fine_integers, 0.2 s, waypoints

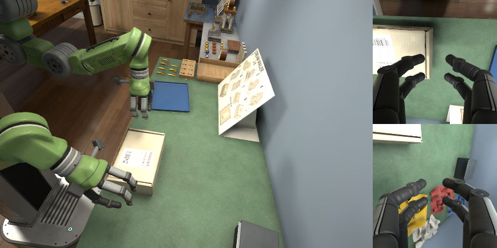R 547 -222 993, 67 0 -74, 74 0 67, 26, tips 18 -21 146, 18 21 147, -18 21 147, -18 -21 147. L 504 122 972, 6 -10 -99, 0 100 -10, 34, tips 19 25 147, 18 -25 146, -18 -25 147, -18 25 147. Base. Camera 668 -440 1495, 1 71 -70, 99 10 12
54657,-22163,99343,17845,17941,6936,2615,1810,-2141,14628,1842,2074,14652,-1842,2074,14681,-1842,-2078,14664,50355,12175,97166,-117,30788,-1517,3388,1897,2499,14665,1842,-2489,14640,-1842,-2538,14665,-1842,2547,14675,0,0,0

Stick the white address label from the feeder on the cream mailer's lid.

54624,-22159,99346,17850,17929,6930,2612,1820,-2062,14605,1842,2052,14672,-1842,2079,14676,-1842,-2072,14678,48873,17402,97717,-123,30705,-1900,3419,1901,2507,14670,1842,-2507,14646,-1842,-2562,14645,-1842,2543,14690,-11,-4,0
